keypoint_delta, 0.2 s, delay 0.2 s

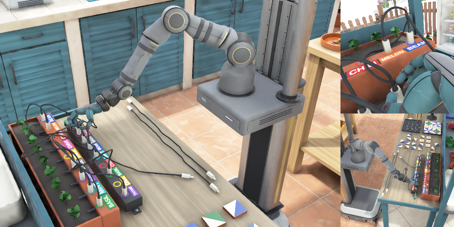R -324 779 1098, -24 56 -80, -96 -2 28, 9, tips 15 24 91, 15 55 91, 5 36 63. Base. Camera 841, 0 54 84, 100 0 0

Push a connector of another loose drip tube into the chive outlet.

R498493501497500502505501500t500501500i499500500m500500500 B500500500
